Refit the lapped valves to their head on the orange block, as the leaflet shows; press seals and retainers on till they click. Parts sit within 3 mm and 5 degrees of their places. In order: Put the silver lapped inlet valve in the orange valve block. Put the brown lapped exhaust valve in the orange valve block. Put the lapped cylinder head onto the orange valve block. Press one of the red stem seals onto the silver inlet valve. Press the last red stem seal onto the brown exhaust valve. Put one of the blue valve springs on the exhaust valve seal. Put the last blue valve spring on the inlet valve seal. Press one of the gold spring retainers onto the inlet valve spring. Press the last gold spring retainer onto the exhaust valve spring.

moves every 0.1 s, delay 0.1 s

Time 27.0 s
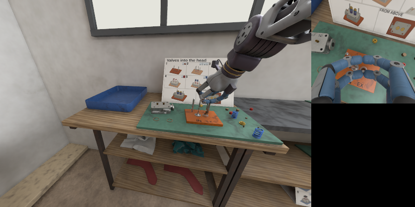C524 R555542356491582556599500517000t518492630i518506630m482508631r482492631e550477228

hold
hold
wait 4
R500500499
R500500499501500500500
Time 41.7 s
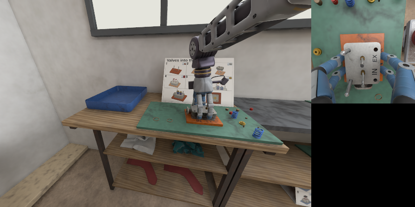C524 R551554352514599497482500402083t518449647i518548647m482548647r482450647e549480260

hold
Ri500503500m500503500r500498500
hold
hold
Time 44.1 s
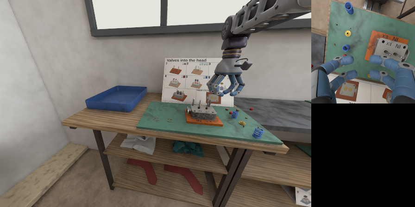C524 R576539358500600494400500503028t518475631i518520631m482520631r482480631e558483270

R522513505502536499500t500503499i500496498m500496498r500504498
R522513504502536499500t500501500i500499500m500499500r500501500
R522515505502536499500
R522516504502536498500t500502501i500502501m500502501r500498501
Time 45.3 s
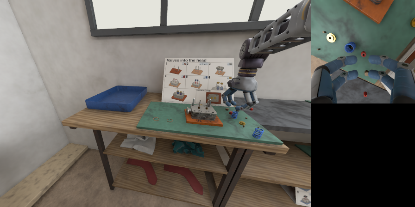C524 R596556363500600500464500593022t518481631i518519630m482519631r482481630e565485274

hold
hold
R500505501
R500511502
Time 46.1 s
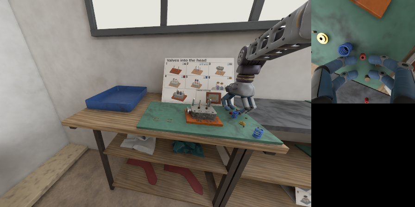C524 R597562363500600500466500594022t518481631i518519630m482519631r482481630e565486275

R500503500
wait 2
Rt500502500i500498500m500498500r500502500
Rt500505500i500495500m500495500r500505500
Rm500495500
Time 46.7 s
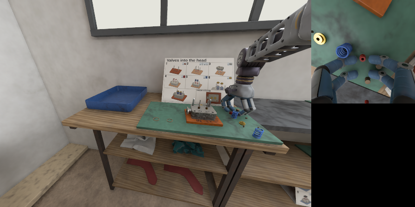C524 R597563364500600500466500594021t518481630i518519631m482519631r482481630e565486276

Rt500504500i500495500m500495500r500505500
Rt500503500i500495500m500495500r500505500
Rt500503500i500495500m500495500r500505500
Rt500498500i500500499m500495500r500505500
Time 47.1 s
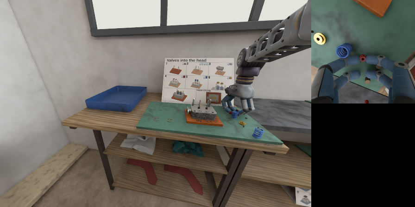C524 R597563364500600500466500594011t518487631i518513631m482513631r482487631e565486276

R500501500i500501500m500495500r500505500
Rm500495500r500505500
Rt500502499i500497499m500498499r500502499
Rt500507497i500491495m500493495r500507495
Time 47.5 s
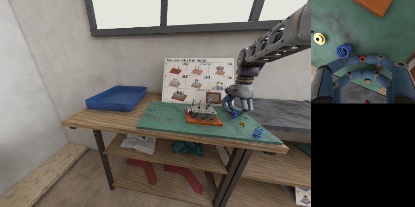C524 R597563364500600500466500594012t518485631i518513631m482507631r482493631e565486276

Rt500511495i500485492m500487491r500512491
Rt500511494i500485491m500486490r500514490
Ri500484491m500486491r500514491
Rr500513492
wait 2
R500489500
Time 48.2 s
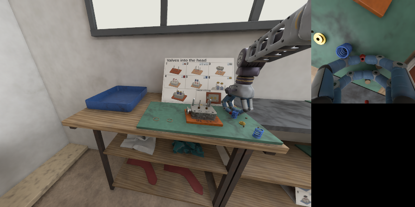C524 R597563364500600500466500594008t518488630i518511630m482505629r482494629e565486276

R499479500500499500500
R495473499500493500500
R490476498500486500500
R484479497500478500500
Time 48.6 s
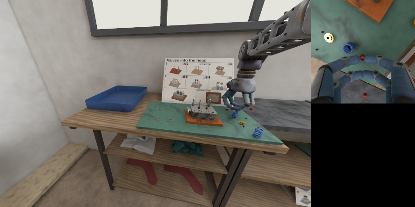C524 R595554363500600500458500591008t518488630i518511631m482505629r482494629e564485274

R479482497500471500500
R475484497500466500500
R474485496500464501500
R473488495500464501500
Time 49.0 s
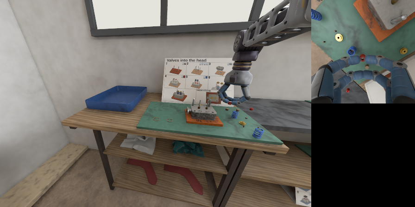C524 R587548362501600500427500568008t518488630i518511631m482505629r482494629e561484271

R473489496500463501500
R473489496500463500500
R473491496499463500500
R473492495499463500500
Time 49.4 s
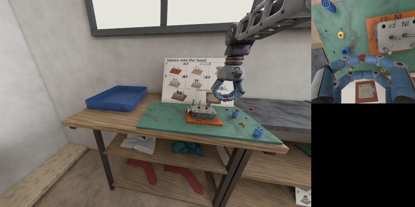C524 R576544360500600500403500523008t518488630i518511631m482505629r482494629e558482268

R473492495500463501500
R473492496500463501500
R473493496500463501500
R473494496500463500500
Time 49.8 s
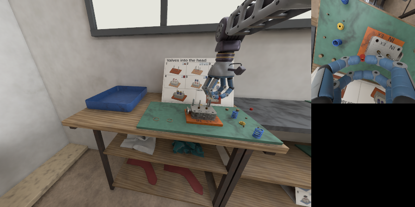C524 R565540358500600500404500472008t518488630i518511631m482505629r482494629e554481265

R473494495500463500500
R473495496500463501500
R474496496500464501500
R475497496500465501500
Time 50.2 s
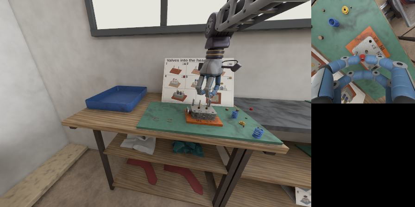C524 R554538356500600500431500428008t518488630i518511631m482505629r482494629e552480262

R476498496500467500500
R479500497500472500500
R483502497500477500500
R488504498500483501500
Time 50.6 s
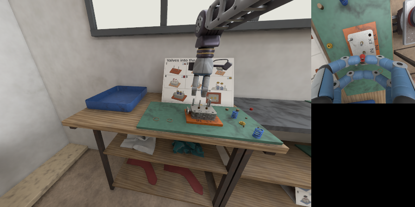C524 R544538355500600500471500404008t518488630i518511631m482505629r482494629e549480260

R492505499500489501500
R496504500500494500500
hold
R500500499500500500500
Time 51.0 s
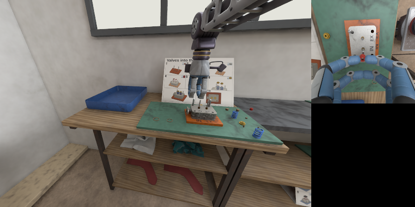C524 R542539354500600500482500402008t518488630i518511631m482505629r482494629e549480260

hold
R500500500
R501501500
R502503499
R502505499
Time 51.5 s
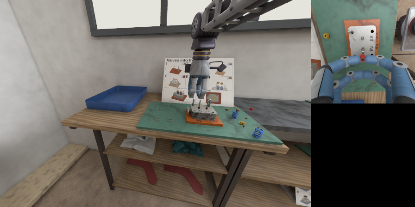C524 R542539354500600500481500402008t518488630i518511631m482505629r482494629e549480260

R502505499
R502506499
R502506499
R501506500
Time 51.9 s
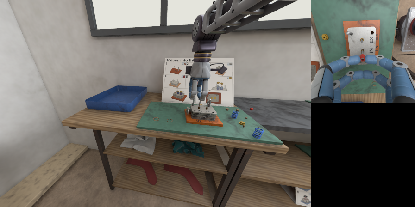C524 R543541354500600500481500402008t518488630i518511631m482505629r482494629e549480259

R500506500
R500506500
R500506500
R500504500
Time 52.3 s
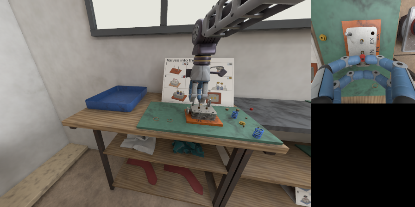C524 R543544354500600500481500402008t518488630i518511631m482505629r482494629e549480259

hold
R500501500
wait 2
R500501500
R500506500t500515491i500478485m500481487r500519487
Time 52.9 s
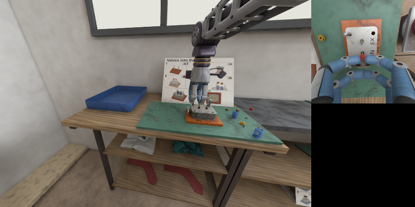C524 R543545354500600500481500402008t518488630i518511631m482505629r482494629e549480259

R500512500t500516489i500476483m500479484r500521485
R500514500t500517489i500475482m500478484
R500513500r500522484
R500511500i500474481m500478483
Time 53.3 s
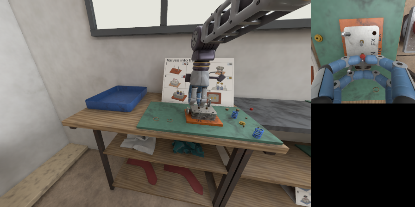C524 R543550354500600500481500402007t518488631i518512631m482505629r482495629e549480260

R500510500
R500511500
R500509500
R500511499
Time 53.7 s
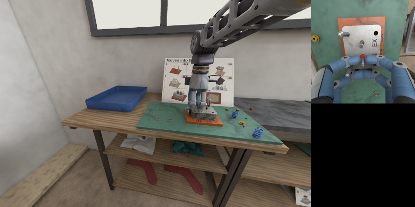C524 R543552354500600500481501402008t518488630i518512631m482505629r482495629e549480260

R500512499
R500512500
Ri500475483
hold
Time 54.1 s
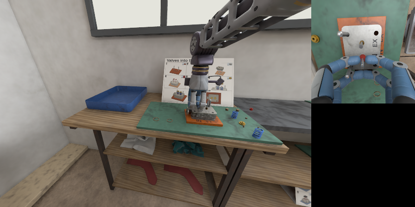C524 R543552354501600501481501402008t518488629i518512629m482505629r482495629e549480260

hold
R500506500t500509496i500486493m500488492r500512493
R500501500t500500501i500499500m500499500r500501500
R500500500t500499500m500500501r500500501
Ri500501500m500500499r500499500
Rt500499500m500500499
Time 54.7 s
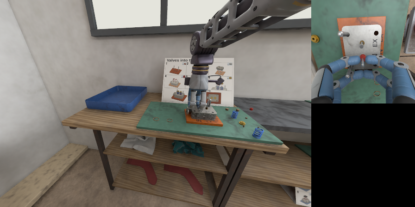C524 R543552354500600500481500402009t518487629i518513630m482506631r482494630e549480260

Rt500498500i500501500m500501499r500499499
Rt500494500i500505500m500504499r500496499
Rt500493501i500506500m500508500r500492500
Rt500497501i500504501m500508501r500492501
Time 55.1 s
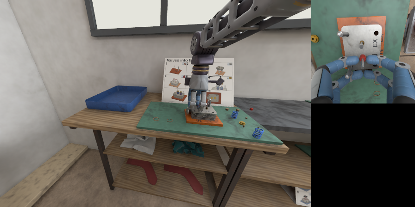C524 R543552354500600500481500402017t518483629i518516630m482509630r482491629e549480260

Rt500501501i500500501m500506501
Rt500503500
R500494500t500500501i500501500m500504500r500496500
R500484500t500499500
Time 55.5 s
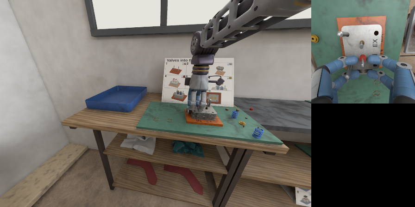C524 R543552354500600500481500402019t518483630i518517631m482516631r482484631e549480260

R501476500
R502474501500502500500
R509478502500506500500
R518484505500513500500
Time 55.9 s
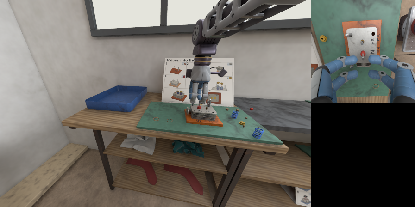C524 R543543354500600500480500402022t518481630i518519631m482519631r482481630e549480259

R529490508499520500500
R537495511499527500500
R544498512500532499500
R548500513500535499500
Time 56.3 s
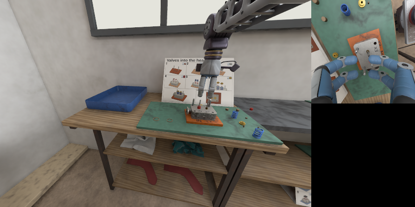C524 R556539357499600500451499413022t518481630i518519631m482519631r482481630e551480263

R550502514500536499500
R550505515500536500500
R550506514500536499500
R550507514500536499500
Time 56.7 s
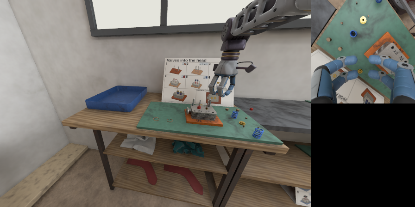C524 R579540364499600500412499453022t518481630i518519631m482519631r482481630e559484272

R550508514500536499500
R550509514500536499500
R550510514500536499500
R550511514501536499500
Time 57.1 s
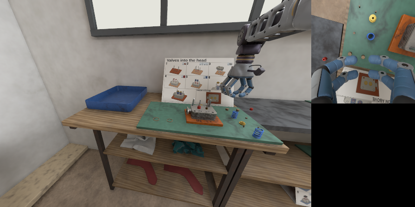C524 R596543369500600499400500495022t518481630i518519631m482519631r482481630e565487279

R551513514501536499500
R550514514500536499500
R549516514500535500500
R546517513500534500500
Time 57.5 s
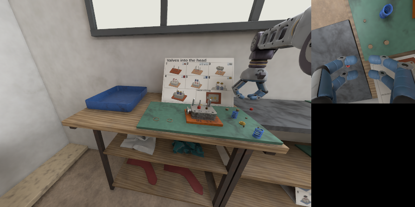C524 R617548375500600499411500545022t518481630i518519631m482519631r482481630e575495289

R542517511500530499500
R534518510500525499500
R525517507501518499500
R516516504501511500500
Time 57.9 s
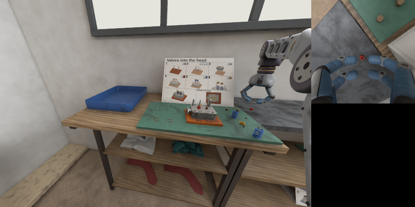C524 R632555379500600500435500576022t518481630i518519631m482519631r482481630e586505297

R508511502500506500500
hold
hold
R500500500
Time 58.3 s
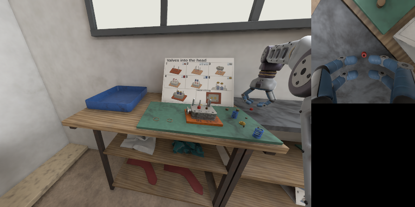C524 R636559380500600500441500581022t518481630i518519631m482519631r482481630e588507299

hold
hold
hold
R500505502
R500510503
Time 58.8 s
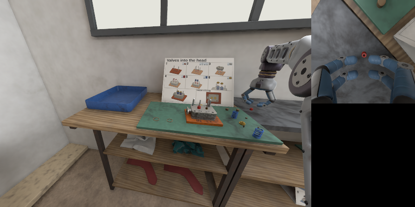C524 R636560380500600500441500581022t518481630i518519631m482519631r482481630e589507299

R500515503
R500514501
R500511500
R500507499
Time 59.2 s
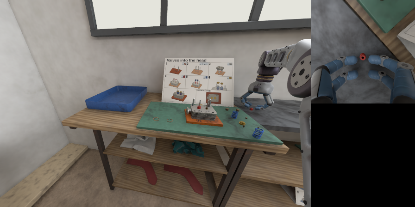C524 R636565381500600500441500581022t518481630i518519631m482519631r482481630e589508300

hold
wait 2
Rt500503500i500498500m500498500r500502500
Rt500506500i500495500m500495500r500505500
Ri500495500
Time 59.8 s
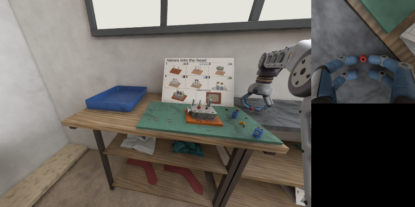C524 R636566381500600500441500581021t518482630i518519631m482519631r482481630e588508299

Ri500495500m500495500r500505500
Rt500502500i500495500m500495500r500505500
Rt500502500i500495500m500495500r500505500
Rt500498500i500500499m500495500r500505500
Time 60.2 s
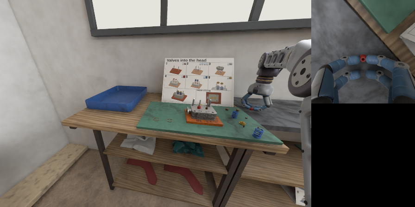C524 R636566381500600500441500581010t518487631i518513631m482512631r482488630e588508299

Ri500501499m500495500r500505500
Rm500495500r500505500
Rt500502499i500497499m500498499r500502499
Rt500507497i500490496m500493495r500507495
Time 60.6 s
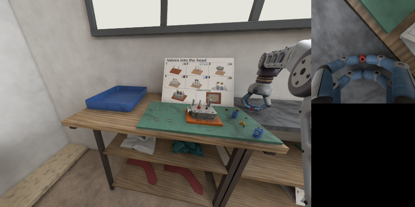C524 R636566381500600500441500581012t518485630i518513630m482507631r482493631e588508299

Rt500510495i500485492m500488491r500512491
Rt500510495i500485492m500486491r500513491
Rt500511495i500484491r500513492
hold
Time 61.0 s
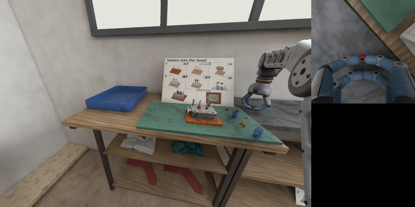C524 R636566381500600500441500581008t518488630i518511630m482505629r482494629e588508299

Rt500510494
hold
hold
R498494500
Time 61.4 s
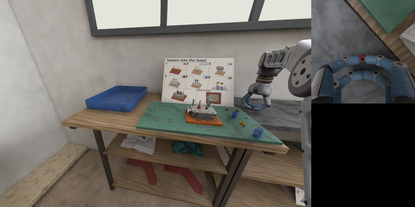C524 R636566381500600500441500581008t518488630i518511631m482505629r482494629e588508299

R494486499500501500500
R485480495500504499500
R475480490500507499500
R465479486500510500500
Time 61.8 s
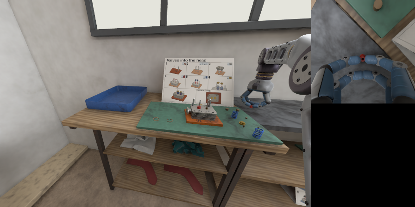C524 R632560380500600500444500583008t518488631i518511631m482505629r482494629e587506298

R458478483500512500500
R454479482500513500500
R453480481500513500500
R453481481500513501500
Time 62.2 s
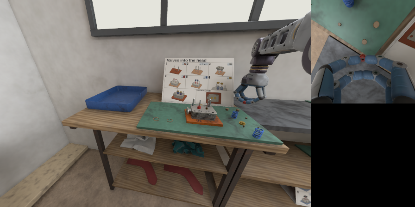C524 R615552373501600500458500591008t518488631i518511631m482505629r482494629e576495288

R451481480500513501500
R451483480500513500500
R451484481499513500500
R452484481499514500500
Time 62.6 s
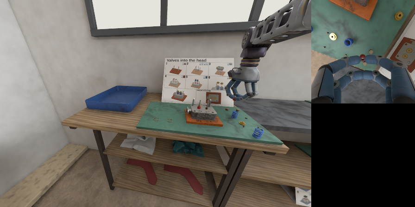C524 R595545365501600501476500597008t518488631i518511631m482505629r482494629e566486276

R452485481500514501500
R452486480500513501500
R453489482500513501500
R458493484500511500500
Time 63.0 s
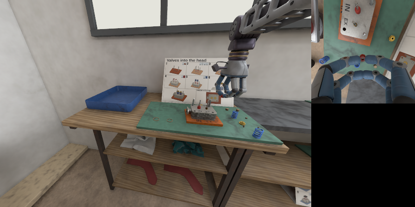C524 R576539357500600500494500600008t518488631i518511631m482505629r482494629e557481265

R465496486500510500500
R476500490499507501500
R485504494499504501500
R493504498
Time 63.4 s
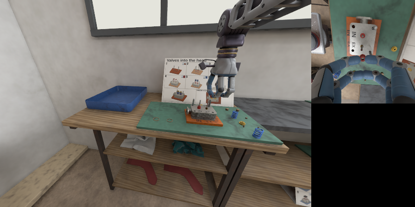C524 R563538352500600500507500600008t518488631i518512631m482505629r482494629e553479258

R497501499500501500500
hold
R500500500
hold
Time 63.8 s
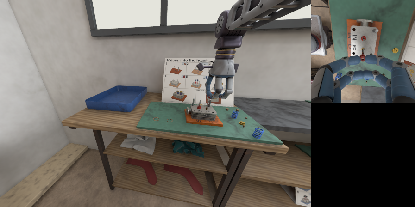C524 R562539351500600500508500600008t518488631i518511631m482505629r482494629e553479257

R500501500
R498503500
R497505500
R497506500
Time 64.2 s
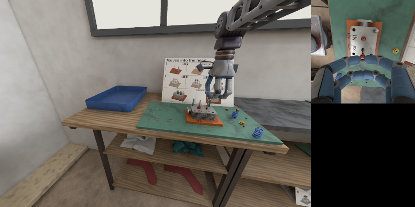C524 R561540351500600500508500600007t518488631i518511631m482505629r482494629e553479257

R498505501
R499506501
R499506500
R500506499
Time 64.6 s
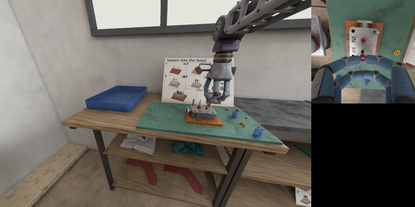C524 R561542352500600500508500600007t518488631i518511631m482505629r482494629e553479258

R500506500
R500506500
R500505500
hold
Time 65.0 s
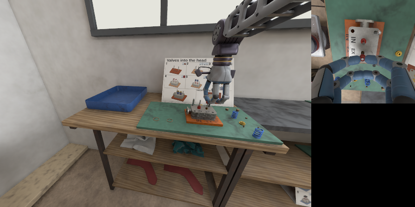C524 R560544351500600500508500600007t518488631i518511631m482505629r482494629e553479258

R500501500
hold
hold
R500506500t500514490i499478484m500481486r500519487
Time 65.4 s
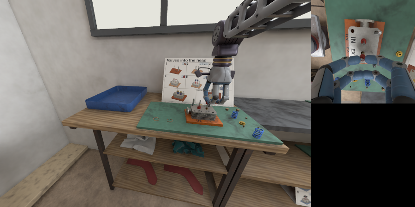C524 R560545351500600500508500600007t518488631i518511631m482505629r482494629e553479257

R500512500t500516489i499476482m500479484r500521485
R500515500t501517489i499474481m500478484r500522484
R500513500i499474481
R500511500t501517488i499474481m500478483
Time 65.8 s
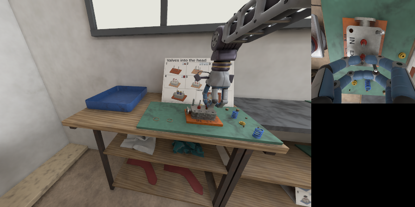C524 R560550351500600500508500600007t519488631i518511631m482505629r482495629e553479258

R500509500
R500508500
R500510500
R499511500
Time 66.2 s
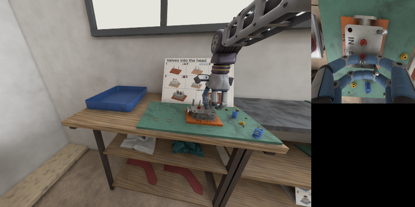C524 R561551352500600500508500600008t520488630i518512631m482505629r482495629e553479258

R499512500
R499512500
Ri500474483
hold
hold
